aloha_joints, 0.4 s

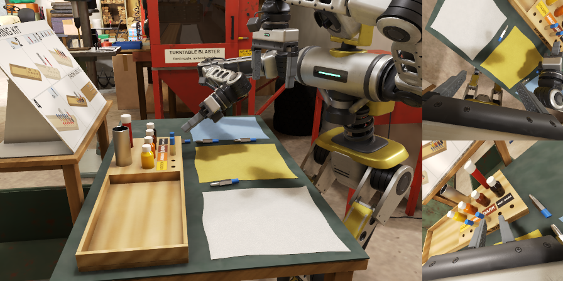R joints 73 56 -81 136 -154 98 -59, 457 -235 95, 76 -27 -60, -56 -74 -38, 27. L joints 126 16 -88 95 -54 98 -98, 342 7 275, 0 0 -100, 0 -100 0, 110. Torso joints 306. Base. Camera 937 634 453, -51 -78 -37, -83 55 -1
[2.200, 0.281, -1.539, 1.654, -0.947, 1.711, -1.711, 1.00, 1.275, 0.981, -1.420, 2.374, -2.684, 1.718, -1.033, 0.24, 0.306, 0.000, 0.000, 0.000]

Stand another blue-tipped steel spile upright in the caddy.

[2.200, 0.280, -1.539, 1.654, -0.947, 1.711, -1.711, 1.00, 1.238, 1.008, -1.322, 2.375, -2.606, 1.734, -0.813, 0.24, 0.306, 0.000, 0.000, 0.000]
